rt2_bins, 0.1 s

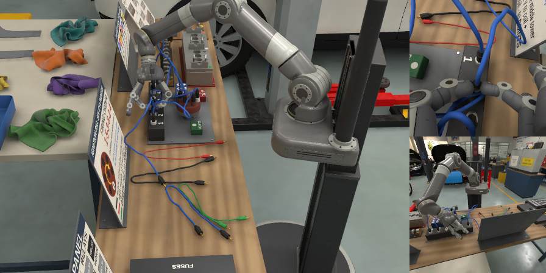R 632 -70 96, -22 58 -79, 94 35 -1, 9, tips 0 -18 157, 30 95 176, 0 14 159, -30 94 176. Base. Camera 197 1501 1171, 11 -79 -60, -99 -17 3

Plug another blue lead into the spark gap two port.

0 128 128 128 128 128 128 255 128 128 128 128 128 128 128 128 128 128 128 128 128 128 128
